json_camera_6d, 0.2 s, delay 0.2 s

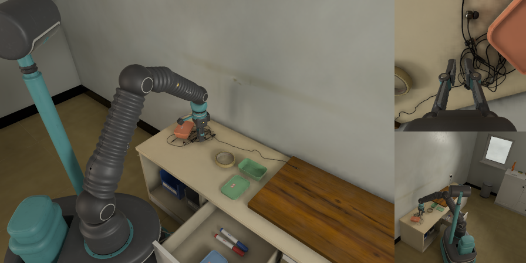R 15 28 1357, 4 79 61, -38 -55 74, 16. Camera 1282, -4 -79 -61
{"arm": {"position": [0.015, 0.028, 1.357], "rotation": [-0.924, 0.263, -0.277, -0.380, -0.550, 0.744], "gripper": 0.016}}

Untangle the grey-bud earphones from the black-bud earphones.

{"arm": {"position": [0.016, 0.040, 1.367], "rotation": [-0.926, 0.261, -0.273, -0.376, -0.551, 0.745], "gripper": 0.008}}
